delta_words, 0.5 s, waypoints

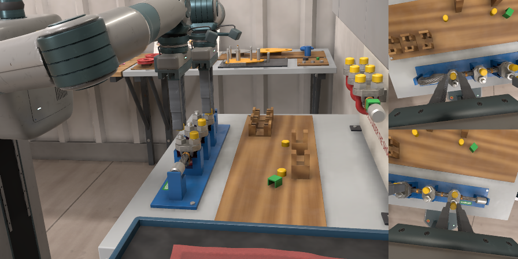R -54 319 986, 0 100 0, -21 0 -98, 20. L 17 337 1164, 0 100 0, -21 0 -98, 32. Camera 447, -2 33 95, 100 6 0

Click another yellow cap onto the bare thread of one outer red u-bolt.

R down 1 tipaway 0 close 19 L down 4 tipaway 0 close 32
